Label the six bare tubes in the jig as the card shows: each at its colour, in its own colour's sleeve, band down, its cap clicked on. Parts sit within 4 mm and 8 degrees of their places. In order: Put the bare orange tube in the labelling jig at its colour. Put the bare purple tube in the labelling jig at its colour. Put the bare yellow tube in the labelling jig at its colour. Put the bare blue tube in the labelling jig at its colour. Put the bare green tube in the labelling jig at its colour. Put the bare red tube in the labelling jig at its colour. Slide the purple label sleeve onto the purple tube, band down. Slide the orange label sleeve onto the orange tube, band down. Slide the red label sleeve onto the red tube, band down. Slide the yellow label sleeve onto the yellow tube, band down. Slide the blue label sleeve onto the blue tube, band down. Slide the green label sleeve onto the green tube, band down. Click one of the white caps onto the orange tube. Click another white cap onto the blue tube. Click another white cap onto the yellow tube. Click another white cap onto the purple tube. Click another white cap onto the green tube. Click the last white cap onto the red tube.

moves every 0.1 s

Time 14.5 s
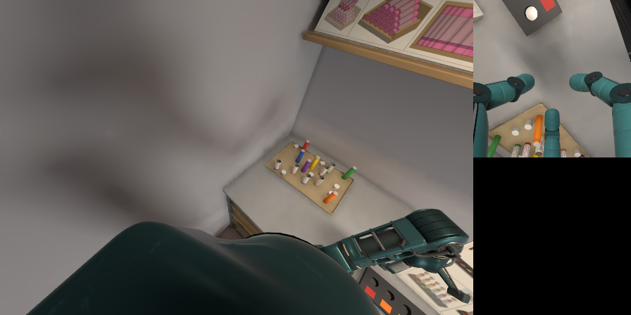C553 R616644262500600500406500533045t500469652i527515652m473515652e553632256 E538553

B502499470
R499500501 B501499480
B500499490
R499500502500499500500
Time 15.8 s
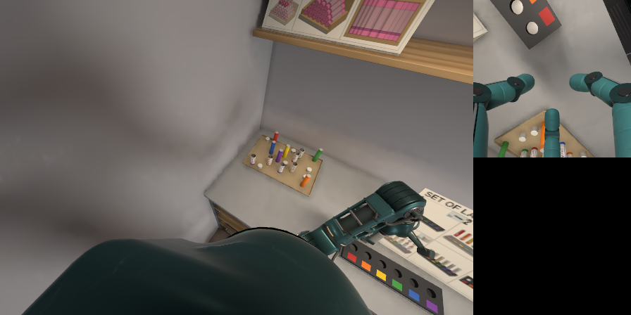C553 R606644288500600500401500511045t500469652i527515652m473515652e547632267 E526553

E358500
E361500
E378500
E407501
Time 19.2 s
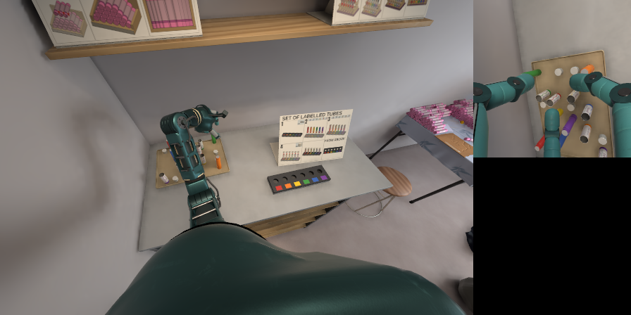C553 R473622379523587543459549423045t500469652i527515652m473515652e471625297 E482553

R500509500e501510499
R501515500e500516499
R501521500e501521499
R500526500e501525497
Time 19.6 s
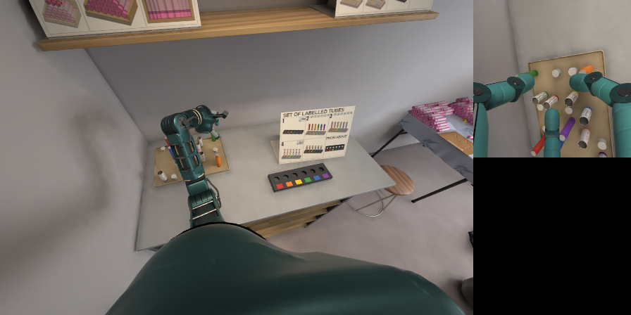C553 R474622379523587543459549423045t500469652i527515652m473515652e472626296 E482553

R500527500e501525497
R500524500e500523498
R500522500e500522499
R500521500e500522499
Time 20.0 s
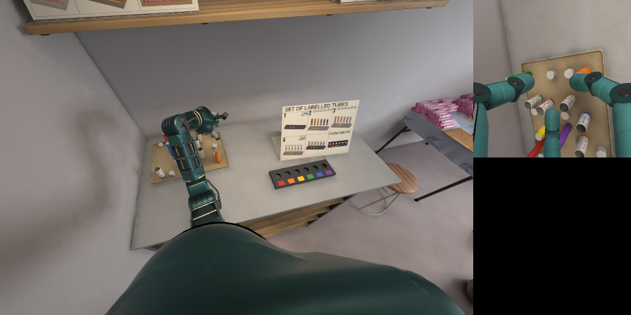C553 R474624379523587543459549423045t500469652i527515652m473515652e472625296 E482553

R500520500e500522500
R500522500e500523499
R500522500e500523499
R500522500e500523499
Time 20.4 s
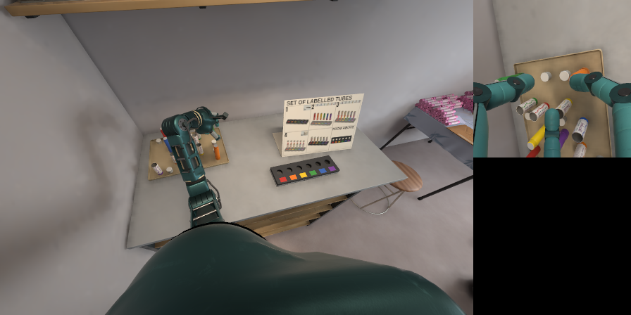C553 R474624379523587543459549423045t500469652i527515652m473515652e472625296 E482553

R500520500e500522500
R500521500e500522499
R500521500e500522499
R500521500e500522499
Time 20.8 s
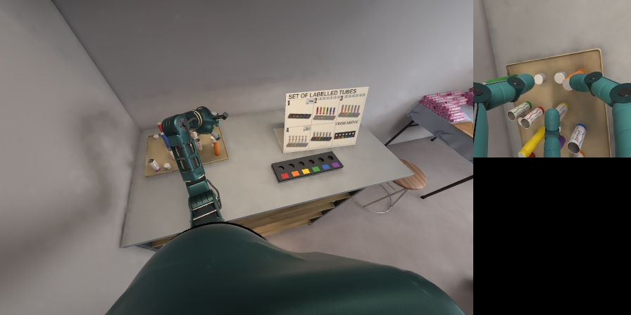C553 R474623379523587543459549423045t500469652i527515652m473515652e472625296 E482553

R500520500e500522500
R500517500e499521501
R500513500e499517502
hold
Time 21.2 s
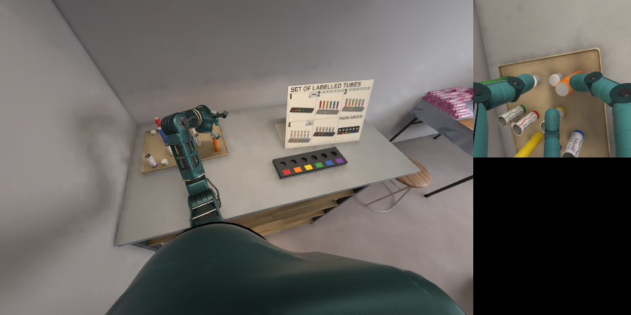C554 R474622379523587543459549423045t500469652i527515652m473515652e472625296 E482554

hold
hold
hold
hold
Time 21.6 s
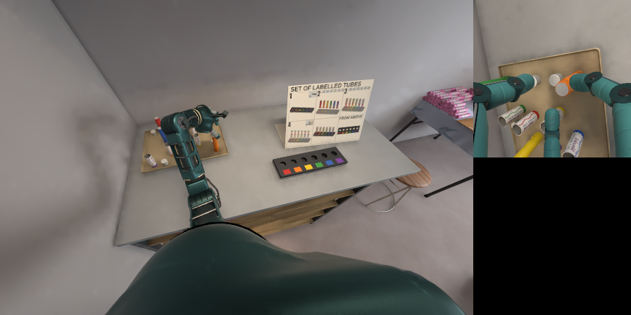C553 R474622379523587543459549423045t500469652i527515652m473515652e471625297 E482553

R500511502501500499500
R500521504
R500527504
R501525504
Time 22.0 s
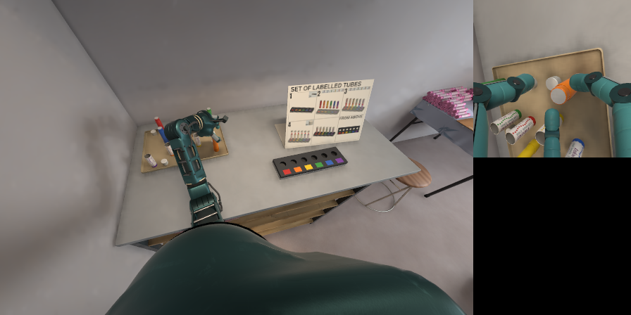C553 R474630381524586544459550424045t500469652i527515652m473515652e473628294 E482553

R501521502
R500513501
R500507500
hold
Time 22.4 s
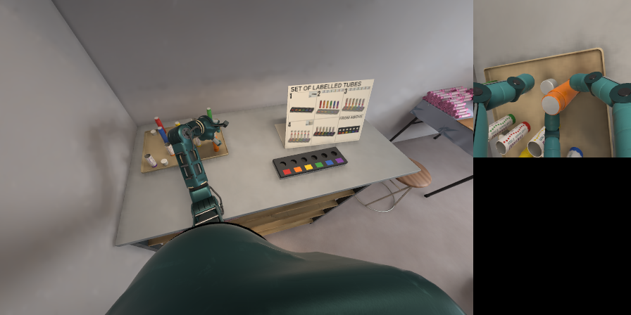C553 R474635381524586544459550424045t500469652i527515652m473515652e474630292 E482553

R500500500
hold
Ri497498501m503498501
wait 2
Ri496498500m504498500
